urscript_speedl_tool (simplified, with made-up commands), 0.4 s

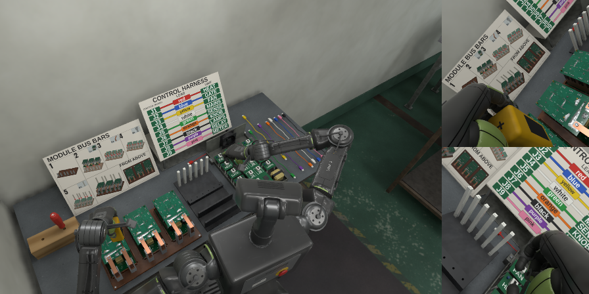R 103 1166 846, -8 100 6, -78 -10 62, 9, tips 17 30 106, 18 64 108, 6 43 74, -10 40 66, -22 39 59. L -313 1038 474, 2 100 0, 23 -1 -97, 36, tips 15 -21 124, 23 -71 126, 5 -72 125, -13 -64 121, -27 -66 109. Base. Camera 1339, 4 78 63, 100 -5 0

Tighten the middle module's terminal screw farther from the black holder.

right: speedl(in_tool([0.000, 0.000, 0.000, 0.00, 0.00, 0.00]), a=5)
right: rq_move(231)
right: set_thumb([0.000, 0.000, 0.000])
right: set_index([0.000, 0.000, 0.000])
right: set_middle([0.000, 0.000, 0.000])
right: set_ring([0.000, 0.000, 0.000])
right: set_little([0.000, 0.000, 0.000])
left: speedl(in_tool([0.060, -0.028, -0.013, -0.01, 0.00, 0.61]), a=5)
left: rq_move(202)
left: set_thumb([0.003, -0.001, -0.001])
left: set_index([-0.003, 0.001, -0.002])
left: set_middle([0.000, 0.000, 0.000])
left: set_ring([0.000, 0.000, 0.000])
left: set_little([0.000, 0.000, 0.000])
set_base([0.000, 0.000, 0.000])
